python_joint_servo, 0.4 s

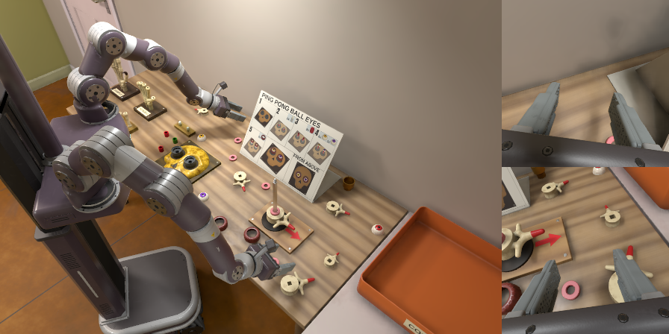R joints 40 53 50 56 -78 -47 -153, 536 -384 96, 75 30 -59, 35 -94 -2, 68. L joints 26 42 74 41 139 36 19, 579 345 97, 82 -3 -58, -3 -100 1, 63. Torso joints 800. Base. Camera 342 -946 1093, 14 69 -71, 97 -25 -5
right.servo_j([0.705, 0.924, 0.873, 0.983, -1.365, -0.817, -2.671])
right.gripper.move(0.068)
left.servo_j([0.451, 0.730, 1.285, 0.722, 2.430, 0.620, 0.326])
left.gripper.move(0.063)
torso.move(0.800)
base.move(0.000, 0.000, 0.000)

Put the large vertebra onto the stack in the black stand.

right.servo_j([0.777, 1.034, 0.776, 0.901, -1.447, -0.813, -2.582])
left.servo_j([0.451, 0.731, 1.285, 0.721, 2.431, 0.620, 0.326])
